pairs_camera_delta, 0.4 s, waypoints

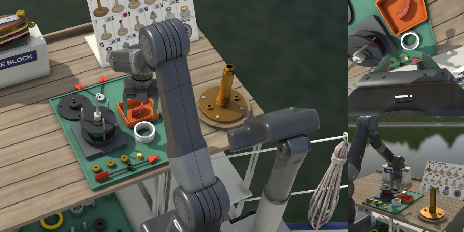R -111 -14 1909, -6 75 65, 99 -2 12, 85. Base. Camera 1580, 6 -65 -76

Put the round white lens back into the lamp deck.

position x=+10 y=+36 z=+47 rotation rx=+9.7 ry=-14.5 rz=-14.6 | base forward=+0 left=+0 turn_left=+0.0
